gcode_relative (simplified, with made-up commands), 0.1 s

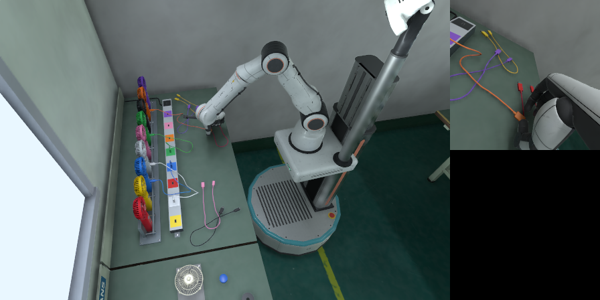R 497 -290 13, 1 -4 -100, -43 -90 3, 9, tips 24 45 154, 25 89 157, 9 62 105, -14 57 94, -30 55 85. Base. Camera 669 787 1137, -15 -62 -77, -97 24 -1

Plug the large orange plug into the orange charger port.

G91 G1 X2.0 Y-1.7 Z-5.0 A-0.1 B0.2 C0.2 S8.8
